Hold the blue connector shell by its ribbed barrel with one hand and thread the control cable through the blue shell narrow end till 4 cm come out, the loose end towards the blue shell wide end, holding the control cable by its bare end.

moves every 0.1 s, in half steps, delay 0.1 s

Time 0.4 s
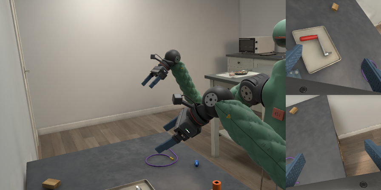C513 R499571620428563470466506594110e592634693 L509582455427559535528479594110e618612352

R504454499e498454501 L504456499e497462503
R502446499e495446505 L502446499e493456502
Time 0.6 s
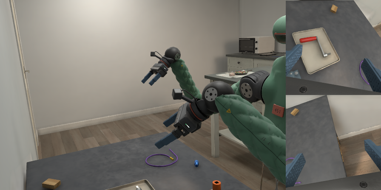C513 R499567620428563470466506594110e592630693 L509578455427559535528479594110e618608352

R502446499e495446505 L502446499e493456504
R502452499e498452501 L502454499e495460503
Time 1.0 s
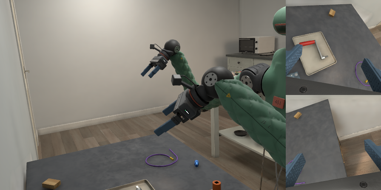C513 R499556619428563470466506594110e591620693 L509568455427559535528479594110e617598352

R504454499e499454502 L504454499e495460503
R502458499e500458500 L504458499e497464503
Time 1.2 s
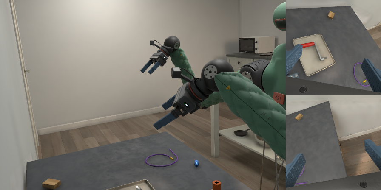C513 R499552620428563470466506594110e592616693 L509563455427559535528479594110e617594351

R502454499e500454500 L502454499e497460503
R504450499e499450502 L502452499e495458503
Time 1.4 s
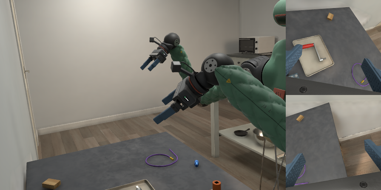C513 R499548620428563470466506594110e592611693 L509559455427559535528479594110e617589352

R504452499e499452502 L502454499e495460503
R502456499e499456502 L504456499e497462503
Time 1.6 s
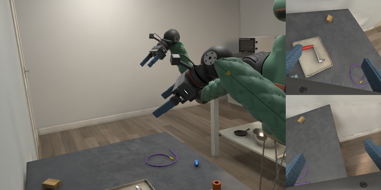C513 R499543620428563470466506594110e592606693 L509554455427559535528479594110e617585351

R502456499e500456500 L502458499e497462503
R502450499e498450501 L502450499e495458503
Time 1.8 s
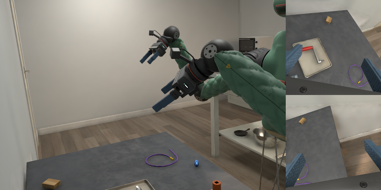C513 R499538620428563470466506594110e592602693 L509549455427559535528479594110e617580351

R504450499e498450501 L502452499e495458503
R504452499e499452502 L504454499e495460503
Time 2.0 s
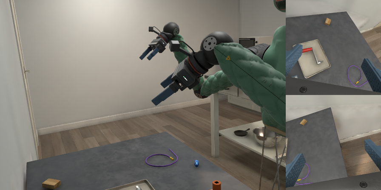C513 R499533620428563470466506594110e591597693 L509544455427559535528479594110e617575351

R504454499e499454502 L504454499e497460503
R502456499e500456500 L504456499e497462503
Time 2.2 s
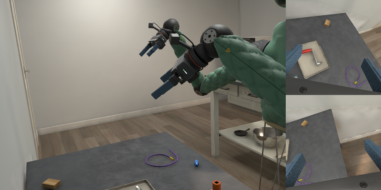C513 R499529620428563470466506594110e592592693 L509540455427559535528479594110e617571351

R502464499e504462499 L502464499e499466504
R504474499e504470499 L502474499e499476504
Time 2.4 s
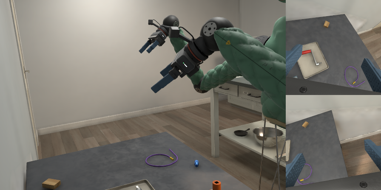C513 R499525620428563470466506594110e592588693 L509536455427559535528479594110e618566351

R504486499e502484501 Le497490503
hold
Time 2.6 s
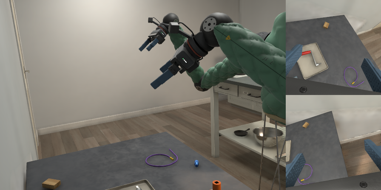C513 R499524620428563470466506594110e593587693 L509535455427559535528479594110e618565351

L502496499
hold
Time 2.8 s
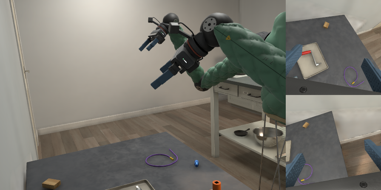C513 R499524620428563470466506594110e592587693 L509535455427559535528479594110e618565351

hold
hold
B499506494
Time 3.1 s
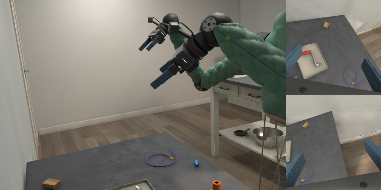C513 R499524620428563470466506594110e592587693 L509535455427559535528479594110e618565351

B498518480
B497533462
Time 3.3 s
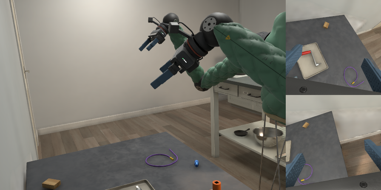C513 R501524621428563471467506594110e598587692 L509535457428559536529479593110e615565350

B496545448
R509490490 B496555438
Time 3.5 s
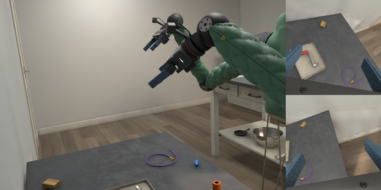C513 R510524625426563475473506596110e615586689 L508535461430559540535479591110e607565346

B496556437
B495552441
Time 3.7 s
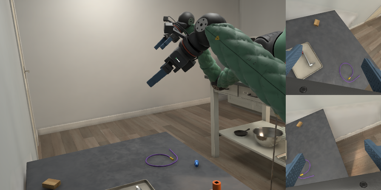C513 R527523628424562483482506598110e635586683 L509534464434559547543479588110e596565342

B496544451
B497531465
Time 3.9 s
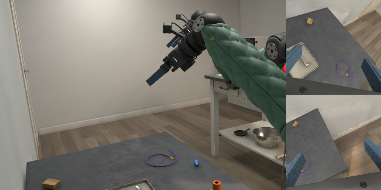C513 R540523629423563489490505599110e652587677 L509535468438559552551479584110e585565341

B498515483
hold
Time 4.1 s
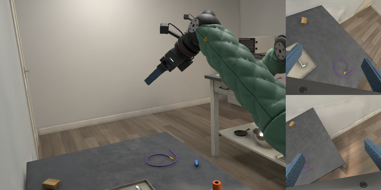C513 R547523631422563492495505600110e658587674 L508535471441559555554479581110e582565341

hold
hold
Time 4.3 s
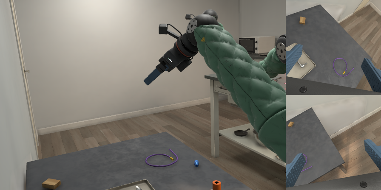C513 R547524632422563492495506600110e659587674 L508535472441559555554479581110e582565341

hold
hold
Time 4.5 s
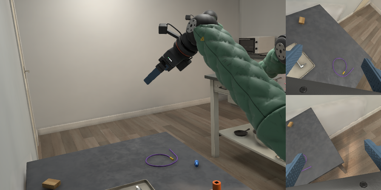C513 R547524633422563492495506600110e658587674 L509535473441559555554479581110e582565340

hold
hold
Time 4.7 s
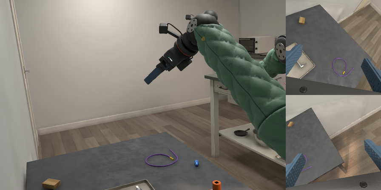C513 R548523631422563492495506600110e658587674 L509535472441559555554479581110e582565340

hold
hold
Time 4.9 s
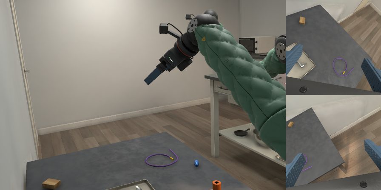C513 R547523631422563492495506600110e658587674 L509535471441559555554479581110e582565340

hold
R504508472501492498460
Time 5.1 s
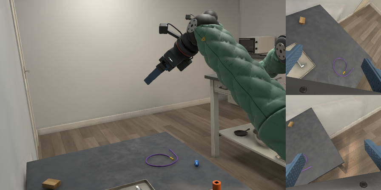C513 R547524632422563492495506600110e658587674 L509535472441559555554479581110e582565340

R501520444501482496500
R500534419503474497500
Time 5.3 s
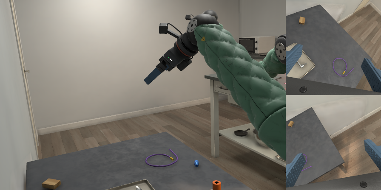C513 R547525628424564489491506599091e658587674 L509535472441559555554479581110e582565340

R502544407503468497500
R501554401504464495500
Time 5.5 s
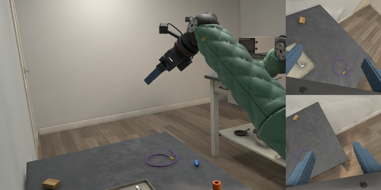C513 R547529619426565483481505598070e658588674 L509535472441559555554479581110e582565340

R502560399502464494500
R503562401502464494500e501494502
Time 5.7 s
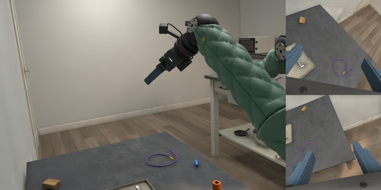C513 R547536609430567474468504595070e658589673 L509535472441559555554479581110e582565340

R503564403503466497500
R502566405503466497500
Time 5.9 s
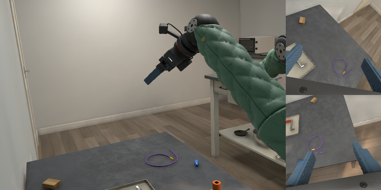C513 R546543599435568466457504590070e658588674 L509535472441559555554479581110e582565340

R502568405503466497500
R503570409504468495500
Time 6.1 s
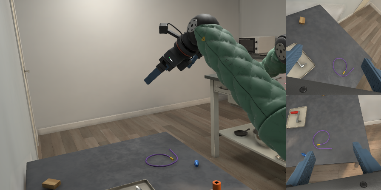C513 R546550589440569459446503584070e657588674 L509535472441559555554479581110e582565340

R502574411505468497500
R502574413505470497500e475464516
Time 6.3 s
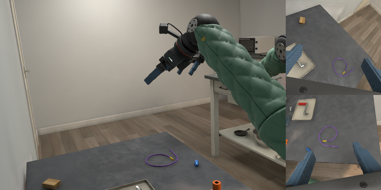C513 R546558579447571454437503578070e655586675 L509535472441559555554479581110e582565340

R503574416505472497500e468458518
R503578416505470497500
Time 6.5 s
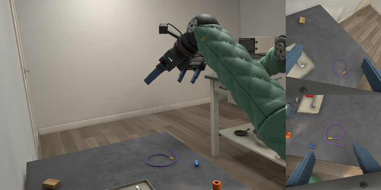C513 R546567570453573450429502570070e652581676 L509535472441559555554479581110e582565340

R504578420502470499500
R504580422502472499500
